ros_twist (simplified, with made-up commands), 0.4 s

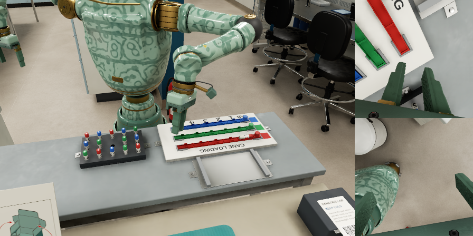R 319 -430 966, 0 0 -100, 0 -100 0, 110. L 453 426 941, 27 -2 -96, 96 -8 27, 24. Base. Camera 1077 692 1457, -75 -32 -57, -39 92 0

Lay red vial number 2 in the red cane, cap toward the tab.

right_twist: {linear: {x: 0.000, y: 0.000, z: 0.000}, angular: {x: 0.00, y: 0.00, z: 0.00}}
right_gripper: {position: 0.110}
left_twist: {linear: {x: 0.116, y: -0.177, z: -0.003}, angular: {x: 0.58, y: -0.05, z: -0.42}}
left_gripper: {position: 0.024}
cmd_vel: {linear: {x: 0.000, y: 0.000}, angular: {z: 0.000}}
